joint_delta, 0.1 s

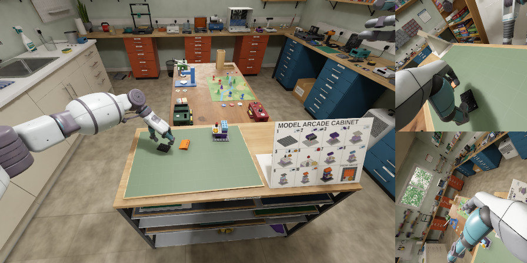R joints 26 60 37 136 -111 83 -55, 519 -417 618, 72 69 -12, 61 -70 -38, 119, tips 21 -14 152, 30 130 154, 6 130 155. L joints 83 36 -86 72 117 -72 -88, 714 133 63, 1 -4 -100, 41 91 -3, 36, tips 23 -19 141, 23 -97 142, 9 -55 92. Torso joints 547. Camera 140 -6 671, 72 -5 -69, -7 -100 0

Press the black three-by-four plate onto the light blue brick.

L497498497493496493495499t500500500i500501500m500500500
